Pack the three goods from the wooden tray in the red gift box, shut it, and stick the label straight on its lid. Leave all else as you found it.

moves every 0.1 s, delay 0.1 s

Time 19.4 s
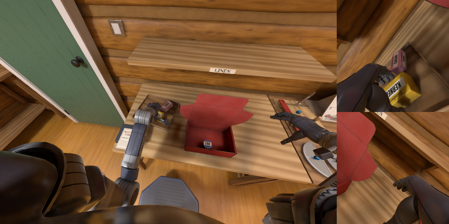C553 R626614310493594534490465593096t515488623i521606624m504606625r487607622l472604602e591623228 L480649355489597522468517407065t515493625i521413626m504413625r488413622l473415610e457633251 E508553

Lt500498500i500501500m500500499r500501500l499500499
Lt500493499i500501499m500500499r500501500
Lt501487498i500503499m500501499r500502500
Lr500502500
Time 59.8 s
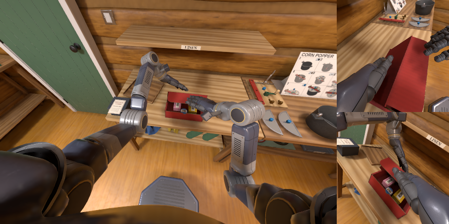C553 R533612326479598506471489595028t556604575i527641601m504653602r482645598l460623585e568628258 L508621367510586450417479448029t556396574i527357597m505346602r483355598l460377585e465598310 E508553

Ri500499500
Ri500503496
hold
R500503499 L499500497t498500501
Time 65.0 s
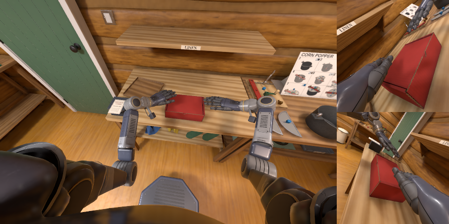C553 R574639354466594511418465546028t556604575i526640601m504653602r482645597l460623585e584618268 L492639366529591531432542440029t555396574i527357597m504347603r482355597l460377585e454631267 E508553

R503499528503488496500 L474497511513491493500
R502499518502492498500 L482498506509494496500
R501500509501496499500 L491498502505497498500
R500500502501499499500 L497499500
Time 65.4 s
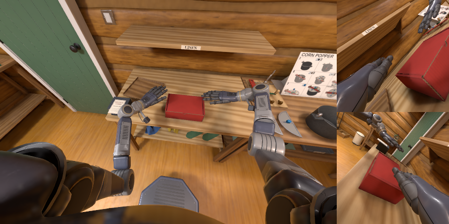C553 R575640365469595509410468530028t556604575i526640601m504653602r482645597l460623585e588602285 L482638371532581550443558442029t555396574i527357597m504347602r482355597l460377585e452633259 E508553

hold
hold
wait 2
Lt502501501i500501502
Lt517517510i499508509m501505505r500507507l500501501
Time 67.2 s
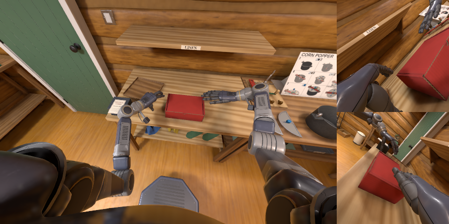C553 R575640365470595509410468530028t556604575i526640601m504653602r482645597l460623585e588601286 L482638371532580550444559442096t515512623i524395624m506394625r490460566l479461560e452633259 E508553

L480497488501496499500t500488501i500514501m500512500
L467496481501493498500t500487500i500512500m500513500
L457495475501490497500t500487500i500512500m500513501
L451494471502489497500t500487500i500511500m500512500
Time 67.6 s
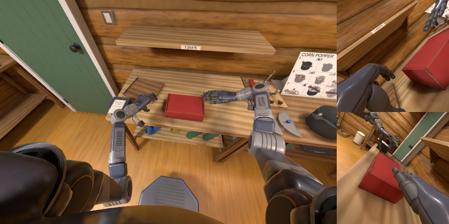C553 R575640365469595509410468530028t556604575i526640601m504653602r482645597l460623585e588601286 L471636365530579554451561438069t515496624i524414626m506410625r490460566l479461560e451633252 E508553

L448494470502488497500t500488500i500512500m501512500
L447494470502488497500t500489500i500512500m501512500
L447495471502488497500t500490500i500505500m500512500
L448495472502488497500t500491500i500505500m500505500
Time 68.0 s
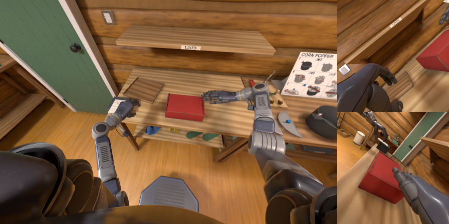C553 R575640366469595509410468530028t556604575i526640601m504653602r482645597l460623585e588601286 L448634353523576561465565432039t515482624i524429626m507426625r490460566l479461560e452633238 E508553

L450497475502488497500t500497500i500503500m500505500
L452499481502489497500t500497500
L457502489501490497500
L462505495501491497500t500493499i500504499m500504499r500500498l500500498
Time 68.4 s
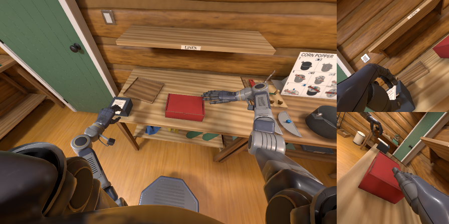C553 R575640366470595509410468530028t556604575i526640601m504653602r482645597l460623585e588601286 L426633344515573566481568429028t515476624i524433626m507432625r490460566l479461560e455631232 E508553

L469505498501492498500t500498500i500500499m500501500r501500500l501500500
L479503499501495499500i500499500r500500501
L488502500500497499500m500498500l500500501
hold
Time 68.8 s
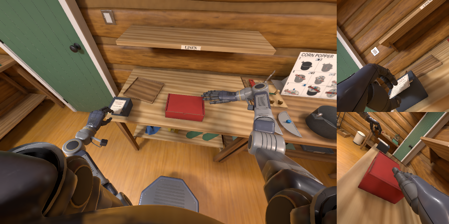C553 R575640366470595509410468530028t556604575i526640601m504653602r482645597l460623585e588601286 L414634343511572569489570429024t515473624i524433625m507434625r490460566l479461559e456632236 E508553

L499500499t500501500
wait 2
L501501502
L502502506501500501500
L502504511
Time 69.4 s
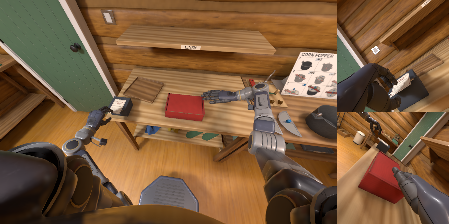C553 R575640366470595509410468530028t556604575i526640601m504653602r482645597l460623585e588601286 L414635343510572568490569428026t515474624i524432625m507432625r490460566l478461560e455632237 E508553

L503505514
L503505514
L502504511t500496500i500504500m500504500
L501503508t500495500i500505500
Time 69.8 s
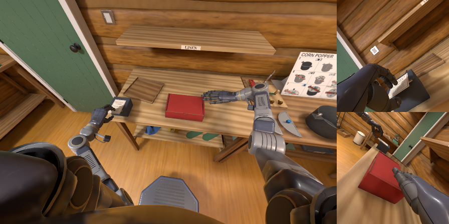C553 R575640366470595509410468530028t556604575i526640601m504653602r482645597l460623585e588601286 L415637349510572569490570429026t515474624i524432625m507432625r490460566l478461560e454633240 E508553

L501502505t500495500i500505500m500504500
L500501502t500496500i500505500m500504500
Lt500496500i500505500m500504500
Lt500496500i500505500m500504500
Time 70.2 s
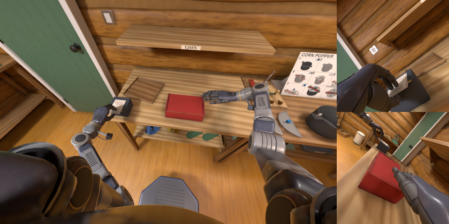C553 R575640366470595509410468530028t556604575i526640601m504653602r482645597l460623585e588601286 L416638352510572569490570429016t515468624i524438625m507437625r490460566l478461560e454633242 E508553

Lt500496500i500505500m500505500
L500499499t500496500i500506500m500505500
Lt500495500i500506500m500505500
Lt500499500i500501500m500505500
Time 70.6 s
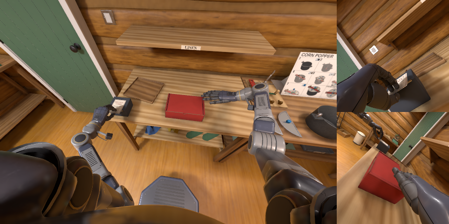C553 R575640366470595509410468530028t556604575i526640601m504653602r482645597l460623585e588601286 L415638352510572569490570429006t515464625i524444626m507443625r490460566l478461560e454633242 E508553

Lt500497499i499503499m500501500
Lt501492497i499504498m499502498r500500498l501500499
Lt501490497i499505498m499502498r500500497l501500497
Lt501492497m500503498
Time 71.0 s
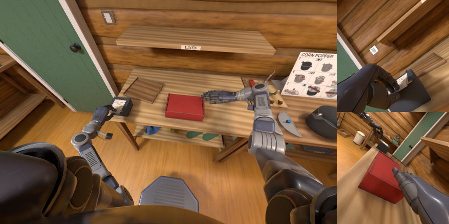C553 R575640366470595509410468530028t556604575i526640601m504653602r482645597l460623585e588601286 L415638352510572569490570429004t515464625i524446626m507444626r490460566l478461560e454633242 E508553

L500498500t501493498r500500497l501500497
L500494501m500504498r500500497l501500497
L500488503499500500500t500495499
L500483504498500500500r500500497l500500498
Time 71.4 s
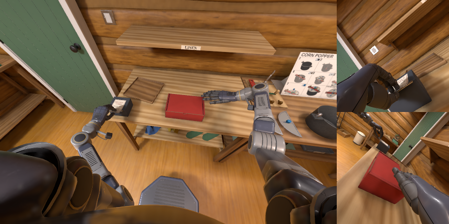C553 R575640366470595509410468530028t556604575i526640601m504653602r482645597l460623585e588601286 L416637352510572569490570429000t515461624i524446626m507446624r490460562l479461556e454633242 E508553

L501479504498500501500
L500477504498500501500i499504499m500501500r500499498l500499498
L500475505t500496499
L500473505498500500500r500499499
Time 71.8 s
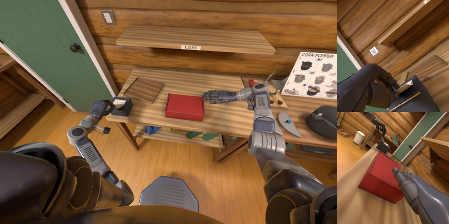C553 R575640366470595509410468530028t556604575i526640601m504653602r482645597l460623585e588601286 L416629354509574567489567427000t515460624i524448625m506447624r490460559l479461554e453633247 E508553

L501471506i500502499r500499499l500499499
L501469506498500500500t501495498m500503499r500499499
L503469506497500500500r500499499
L507471506i499503499r499499499
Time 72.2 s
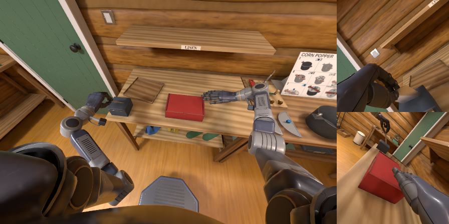C553 R575640366470595509410468530028t556604575i526640601m504653602r482645597l460623585e588601286 L416616357509576565489565425000t515460624i524448625m506446624r490459558l478459552e451633257 E508553

L517477506499500500500
L530484505
L543492504
L552499504501500500500
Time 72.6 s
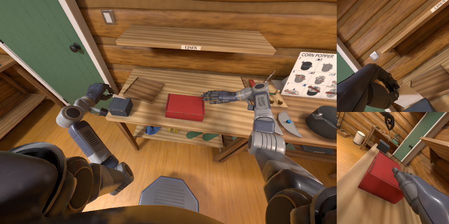C553 R575640365470595509410468530028t556604575i526640601m504653602r482645597l460623585e588601286 L424606360509577563489563423000t515460624i524449625m507447624r490458557l478459552e450632262 E508553

L556502504502500500500
L558502504
L558502504502500500500
L557502504
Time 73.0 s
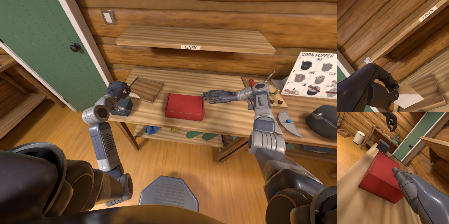C553 R575640365470595509410468530028t556604575i526640601m504653602r482645597l460623585e588601286 L448607363509577564489564424000t515460624i524449625m507447624r490458557l478459552e452633253 E508553

L556502504
L556502504502500499500
L557502504
L556502504501500500500
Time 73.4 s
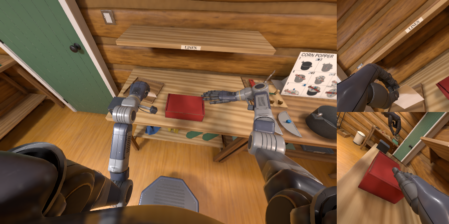C553 R575640366470595509410468530028t556604575i526640601m504653602r482645597l460623585e588601286 L473608365509575566489566426000t515460624i524449625m507447624r490458557l478459552e451633251 E508553

L556502505502500500500
L556502505
L556502504
L555502504501500500500e525494518
